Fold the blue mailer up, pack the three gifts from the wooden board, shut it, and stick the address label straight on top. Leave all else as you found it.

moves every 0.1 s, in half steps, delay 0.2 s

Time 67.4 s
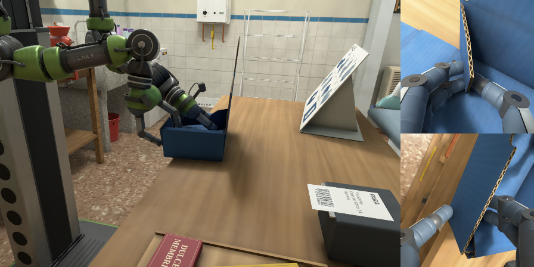C521 R478571427548587511580452536037t500473646i512526646m488528647e381523420 L511578463571565527533503406000t500505644i512490646m488492646e409523527

R511492500514508497500 L500534511497500518500
R517502500511512500500
R522508500509514504500m500498500
R522510500509512504500
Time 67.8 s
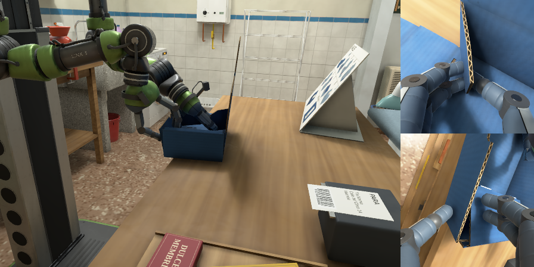C521 R478568426551584517579446528037t500473646i512526646m488527647e379523420 L511578463566571525533503406000t500505644i512490646m488492646e410523526

R517508500506508502500m500498500
Rt500503500
Rt500502500
Rt500505499i500497500m500496499
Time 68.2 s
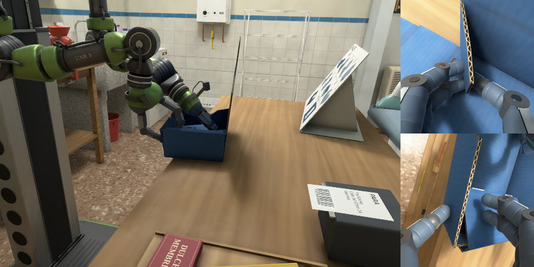C521 R480569426551584517582447521039t500470646i512526646m488526647e382523420 L511578463565571525533503406000t500505644i512490646m488493646e410523526

Rt500508498i500495499m500495499
R506504500500498500500t500507498i500496499
R497496503495484496500m500496499
R485488505492470493500t500504499i500501500m500497499
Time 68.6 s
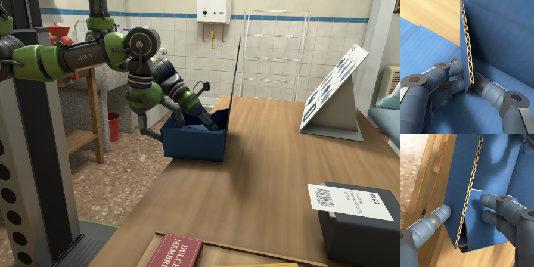C521 R480569426551585517582447521036t500471645i512523646m488525647e382523420 L511578463565571525533503406000t500505644i512490646m488493646e410523526

R483478504496472494500t500503500m500498500
R490472503504486495500
R501476503516506498500t500500501m500499500
R511484505525520497500i500501501
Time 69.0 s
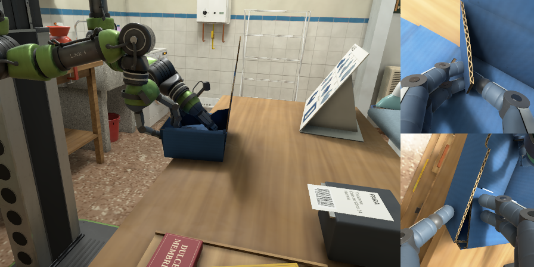C521 R478566427551583522576445533031t500475645i512523646m488524646e379523420 L511578463565572525533503406000t500505644i512490646m488493646e410523526

R519492506532530496500
R525496508537536494500
R525498508535536493500t500502499
R522500509529534492500
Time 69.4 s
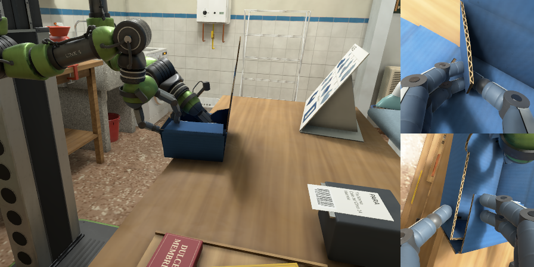C521 R479563428556578528578439515034t500472646i512524646m488523646e378523421 L511578463565572525533503406000t500505644i512490646m488493646e410523526

R515502506519522495500
Rt500502500
R507502503
hold
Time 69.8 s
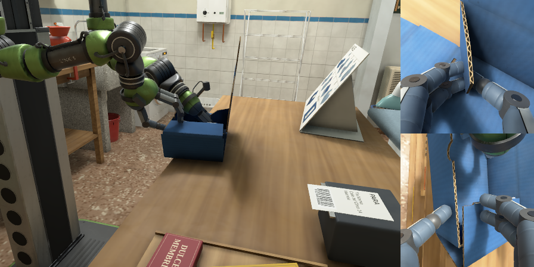C521 R481563429564571529576436491035t500472645i512524647m488523646e375523421 L511578463565571525533503406000t500505644i512490646m488493646e410523526

hold
R500500489504514476500t500501500
R493496480509528456500t500501500
R488494476519538454500t500499500i500502500m500502500
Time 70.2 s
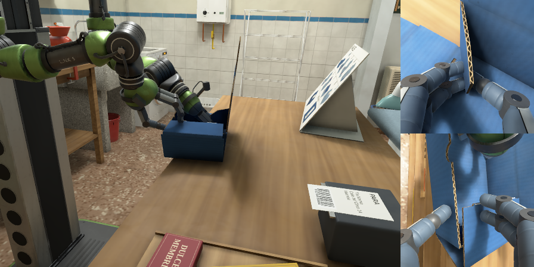C521 R482562429565570529575435489035t500471646i512524647m488523646e375523421 L511578463565572525533503406000t500505644i512490646m488493646e410523526

R492492477525540465500t500498500i500503500m500503500
R498494480532540474500t500497500i500505500m500505500
R500498483538534476500t500501500i500501500m500501500
R498506480544510466500t500494499i500510500m500509500
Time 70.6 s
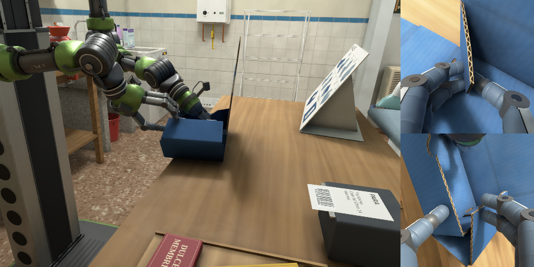C521 R480561425585549519553422467042t500467646i512526647m488526646e359521424 L511578463565571525533503406000t500505644i512490646m488493646e410523526

R496512472549484453500t500492499i500511500m500510500
R497514464553468439500t500492499
R498512462554466436500t500494500m500505500
R497512464561488451500
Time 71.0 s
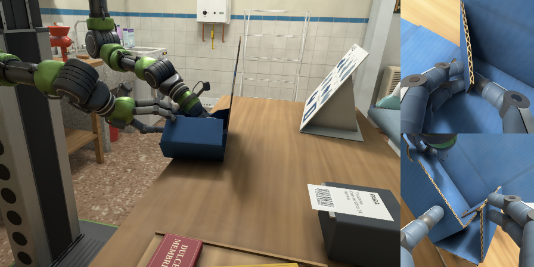C521 R479561421593524527535425443058t500459645i512535647m488534646e355519431 L511578463565571525533503406000t500505644i512490646m488493646e410523526

R496516468568510476500t500503500
R495520474571520495500t500505500
R497522481564520502500 L498534510
R501516487544514503500t500506500
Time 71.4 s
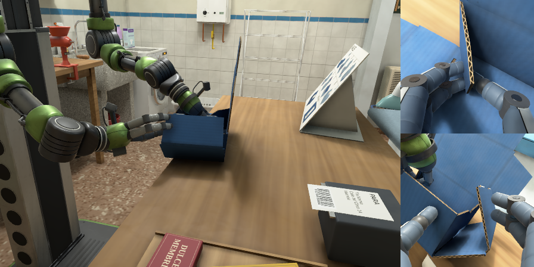C521 R477563415594487533521444419067t500454645i512538647m488537646e368522430 L511578463565572525533503406000t500505644i512490646m488493646e410523526

hold
hold
Rt500503500i500498500m500499500
Rt500507500i500495500m500495500
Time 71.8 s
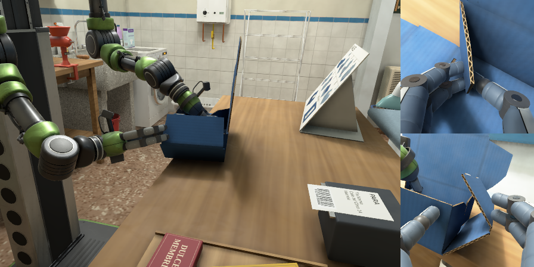C521 R476565413596481521514466407065t500456645i512538647m488537646e370522429 L511578463565572525533503406000t500505644i512490646m488493646e410523526

R506502502502500501500t500512499i500492499m500492499
R506508496520502510500t500512499i500493499
R507514492533504520500t500502500i500504500m500504500
R510508506517502533500t500498501m500506501
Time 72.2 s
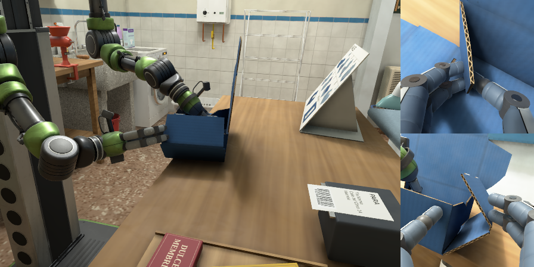C521 R476565413596481521514467406054t500462645i512532646m488533646e370522429 L511578463565572525533503406000t500505644i512490646m488493646e410523526

R514496525487500542500t500497502m500506501
R518484542462500556500t500497501
R519480549451502567500m500499500
R520480551449506577500t500498500m500496500
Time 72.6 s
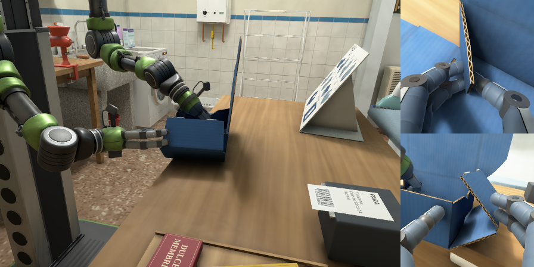C521 R477566413598500518518475405061t500462646i512537646m488542647e367521431 L511578463565571526533503406000t500505644i512490646m488493646e410523526

R520482551453512583500m500494500
R522486548460516583500
R523488544466520577500m500492499
R518492535474516559500m500491499
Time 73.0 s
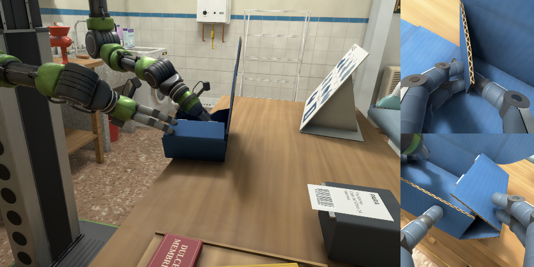C521 R479564422587548507529460413064t500460646i512537646m488544647e355519430 L511578463565571525533503406000t500505644i512490646m488493646e410523526

R515496528480512537500m500490499
R510500523489508521500t500501500
R509504525497506514500m500494500
R510508523502506516500
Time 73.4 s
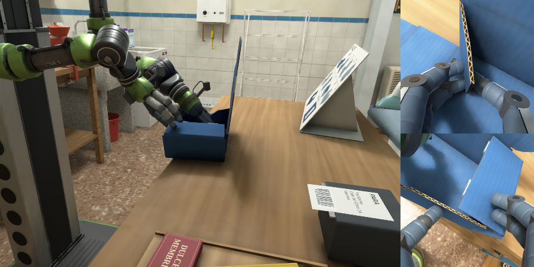C521 R481563427567574491535458416061t500459646i512538646m488538646e364522421 L511578463565572525533503406000t500505644i512490646m488493645e410523526

R511512522506506522500t500501500m500497500
R512516518505510535500t500502500
R515520515502510544500m500498501
R516526509497500540500
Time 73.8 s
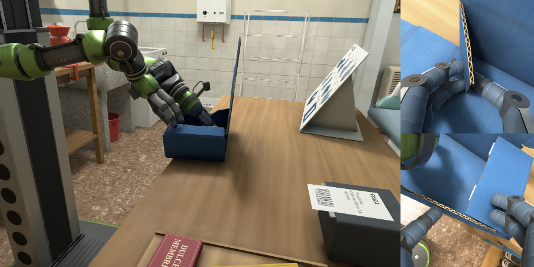C521 R482563431559580489536462414060t500460646i512538646m488537646e369522420 L511578463565571525533503406000t500506644i512490646m488493645e410523526

R516532504494486530500
R513532501
Rm500496503
R509528495504496506500m500498504
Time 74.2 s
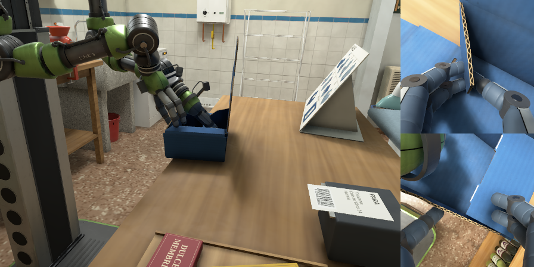C521 R482564433543589486543466416059t500462645i512538646m488537644e382523420 L511578463565571525533503406000t500506644i512490646m488494645e410523526

hold
Rm500500505
Rt500499500
Rm500501505
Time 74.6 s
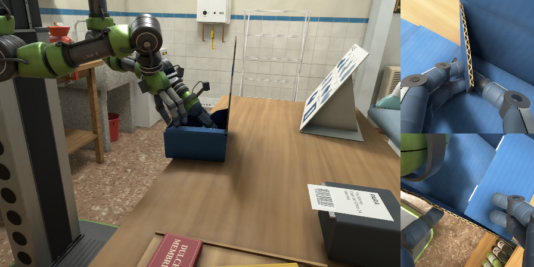C521 R483564433542590486545466417058t500461645i512538646m488535644e384523421 L511578463565571525533503406000t500506645i512490645m488494645e410523526

Rm500502505
Rm500503505
Rm500504505
Rm500505505
R507522494512492503500m500505505
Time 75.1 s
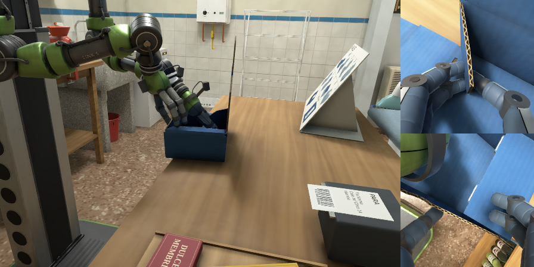C521 R483564433542590485545465418059t500461645i512538646m488535645e384523421 L511578463565572525533503406000t500506645i512490645m488494645e410523526

R500512496520484499500m500506505
R492510493519458495500t500501500m500506505
R483514489510428491500m500507504
R479520487495404487500
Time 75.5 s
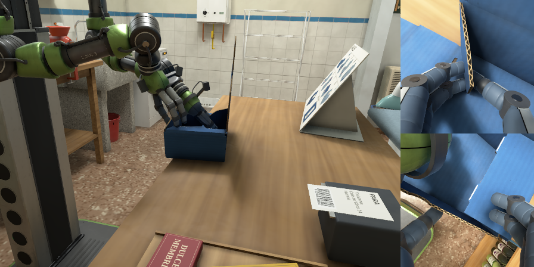C521 R482563433543589489547467418060t500460645i512538646m488535647e383523420 L511578463565572525533503406000t500506645i512490645m488494645e410523526

R477526488483396482500m500505501
R481528488473398481500m500503500
R487526488465402479500m500499499
R493522486458406481500m500497498
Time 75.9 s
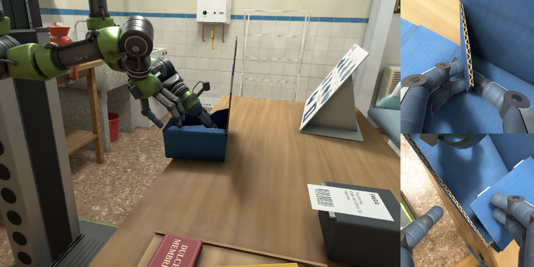C521 R478564432551585511577460450062t500461645i512538646m488543650e379523420 L511578463565572525533503406000t500506645i512490645m488494645e410523526

R499518482453412483500m500496498
R503516477449418488500m500495498
R504516474447424491500m500495498
R505514478457442495500
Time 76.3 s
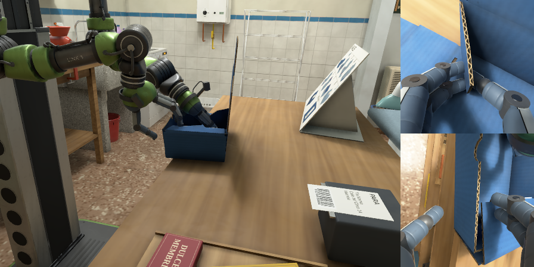C521 R476568430553582522583445510062t500461645i512538646m488542648e377523420 L511578463565572525533503406000t500506645i512490645m488494645e410523526

R503510486475466498500m500495498
Rm500493499
Rm500492499
hold
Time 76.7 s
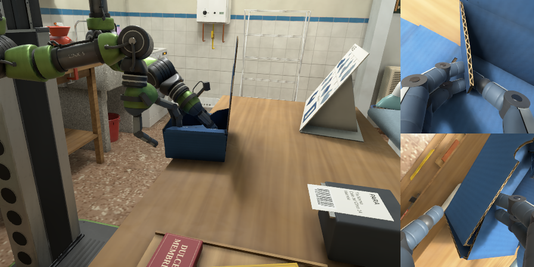C521 R477570426549585519568449553063t500461645i512539647m488542646e377523420 L511578463565572525533503406000t500506645i512490645m488494645e410523526

R502506501499502502500i500498500m500491500
Ri500497500m500490500
R503504497496498505500t500498500i500499500m500492500
R506498490485486515500
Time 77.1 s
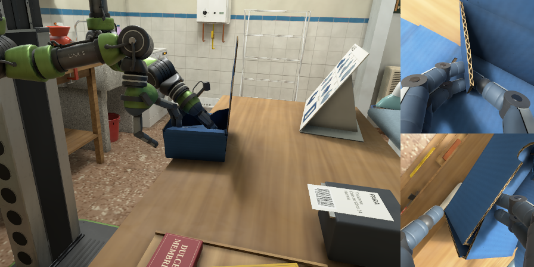C521 R477570426548585519567450555063t500461645i512540646m488542646e377523420 L511578463565572525533503406000t500506645i512490645m488494645e410523526

R512494481473468524500m500492500
R521490476466448525500
R530490475465432522500i500499500m500492500
R537492478471422523500m500492500
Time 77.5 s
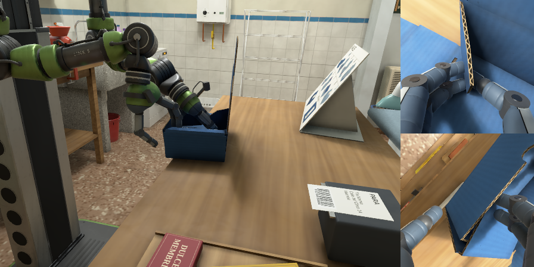C521 R477569424542589516564458564064t500459645i512540647m488541646e381523420 L511578463565572525533503406000t500506645i512490645m488494645e410523526

R540494482478420523500i500499500m500496500
R538498487485432520500t500505500i500495500m500496500
R532502491491452516500t500507500i500494500m500496500
R525502493500474511500
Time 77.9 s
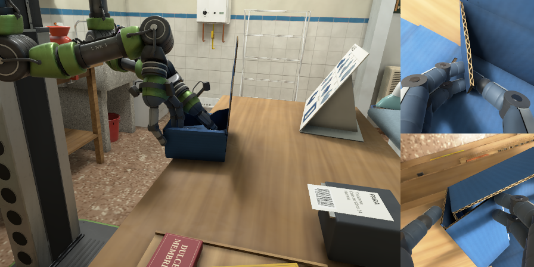C521 R482566421523596514532479592064t500459645i512542647m488539646e391523421 L511578463565572525533503406000t500506645i512490645m488494645e410523526

R517502494506490507500t500505499i500491499m500495500
R513504495510498502500t500505499i500490499m500493500
R511504494513500501500t500506499i500489499m500492499
R509502493513502499500t500507499i500490499m500492499
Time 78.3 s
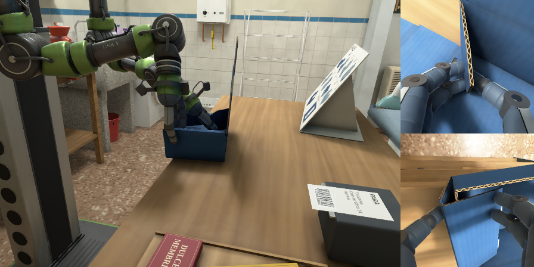C521 R485566420511598517512482598057t500466645i512541647m488537646e397522421 L511578463565572525533503406000t500506645i512490645m488494645e410523526

R510502491514502497500t500504500i500492500m500494500
R509502493516502498500t500502500i500495500m500497500
R509502495514500497500
hold
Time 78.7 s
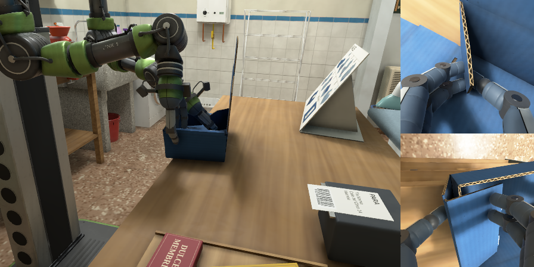C521 R486566418512596525511474596047t500469645i512535646m488533646e397522421 L511578463565572525533503406000t500506645i512490645m488494645e410523526

R506502500504500500500
hold
Rt500504500i500494500m500495500
hold
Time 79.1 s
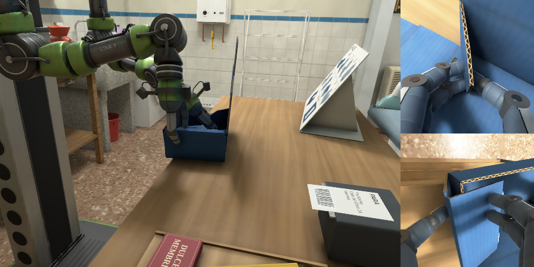C521 R487566418513594531511468594046t500470645i512534646m488532646e397522420 L511578463565572525533503406000t500506645i512490645m488494645e410523526

R504504502498502499500t500504499
R505508504490502498500t500505499i500494499m500496499
R506512507483502500500
R507514509478500500500i500494499m500496499
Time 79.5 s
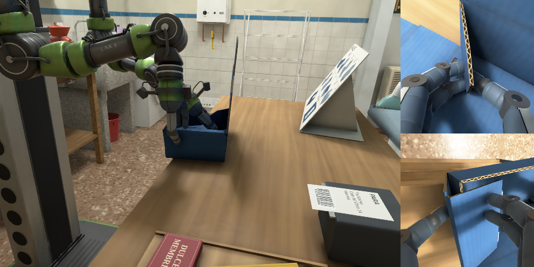C521 R487566418513594531511467594044t500470645i512533647m488530647e398522420 L511578463565572525533503406000t500506645i512490645m488494645e410523526

R509516510476500501500m500496500
R509516510473500502500t500503500i500495500
R508516507472500504500t500503500m500497500
R507516505474500505500t500504500i500496500m500497500
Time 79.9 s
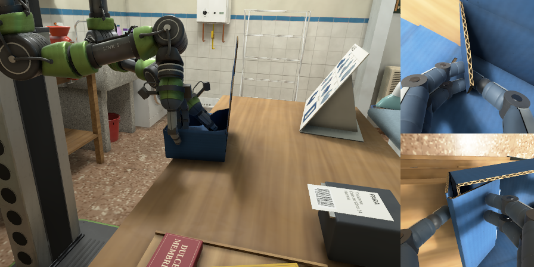C521 R487567419513597520512478597038t500473645i512530646m488527646e398522421 L511578463565572525533503406000t500506645i512490645m488494645e410523526

R506518500477500504500m500497500
R506514496481500503500t500504499i500497500m500497500
R505510489487500501500i500497500
R504508484491500501500m500497500
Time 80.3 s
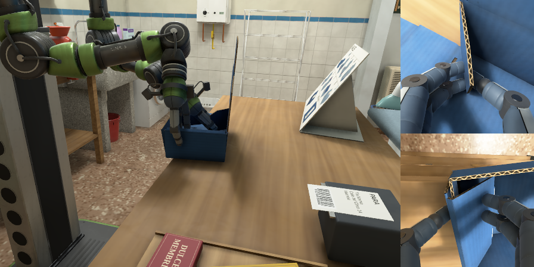C521 R488569420511599505512494599033t500475645i512526646m488525646e400521423 L511578463565572525533503406000t500506645i512490645m488494645e410523526

R505508478
R504508474t500500501m500497499
R504508474t500495502i500497500m500499500
Ri500494500m500496500
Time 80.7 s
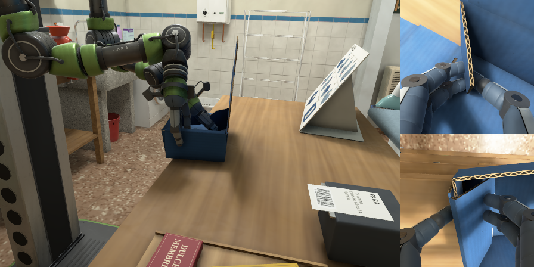C521 R488570418511599499511500599033t500478644i512529647m488527647e400521423 L511578463565572525533503406000t500506645i512490645m488494645e410523526

R502510484i500491499
Rt500498500i500488499m500491499
Ri500486498m500489498
Ri500484498m500487498
